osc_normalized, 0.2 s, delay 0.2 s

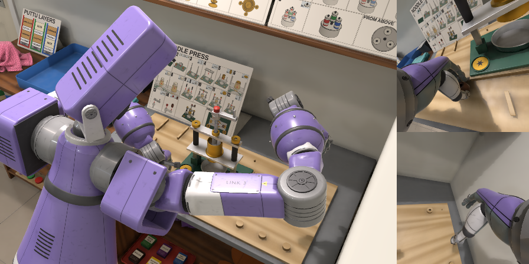R 493 -404 278, 0 0 -100, 76 -65 -1, 89, tips 15 -5 124, 24 98 125, 6 99 125, -10 40 66. L 384 35 36, 0 0 -100, -91 -41 0, 23, tips 15 -27 124, 23 -67 125, 6 -64 125, -10 -40 66. Base. Camera -414 -585 1100, 65 39 -65, 52 -85 1

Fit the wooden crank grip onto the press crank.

[0.000, 0.000, 0.000, 0.000, 0.000, 0.000, -0.85, 0.000, 0.000, 0.000, 0.000, 0.000, 0.000, 0.000, 0.000, 0.000, 0.000, 0.000, 0.000, 0.000, 0.000, 0.028, 0.000, 0.000, 0.000, 0.58, 0.000, 0.023, 0.001, 0.000, 0.011, 0.003, 0.000, -0.023, 0.002, 0.000, 0.000, 0.000, 0.000, 0.000, 0.000]
